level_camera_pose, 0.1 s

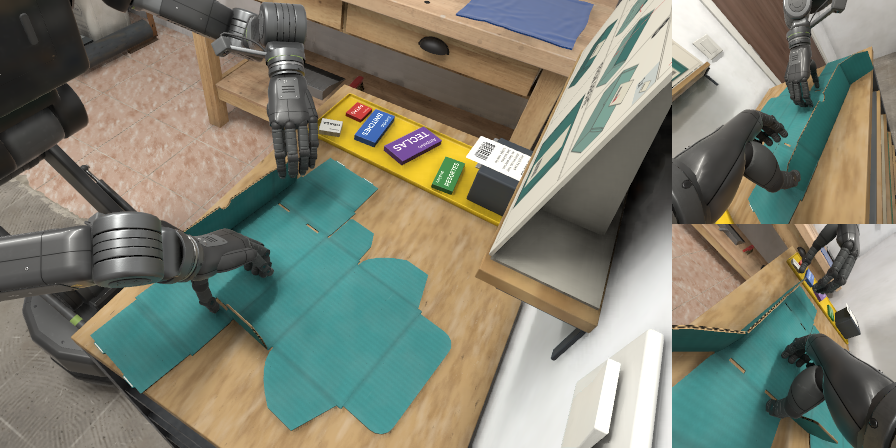R -120 593 358, 16 98 -9, 55 -2 84, 69, tips 14 4 124, 21 89 125, 4 88 125, -12 89 122, -27 89 109. L -55 527 569, 4 97 -25, -16 26 95, 55, tips 15 -12 124, 21 -82 126, 4 -82 125, -13 -82 122, -27 -85 109. Base. Camera 611, 5 77 63, 100 -7 0
R470648340516598491555498584069t500500500i500500500m500500500r500500500l500500500 L486632392504597475484526595055t500500500i500500500m500500500r500500500l500500500 B500500500

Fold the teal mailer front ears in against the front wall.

R469653340514598490555501584074t504498500i502506500l500502500 L486641392504597475484526595056l500501500
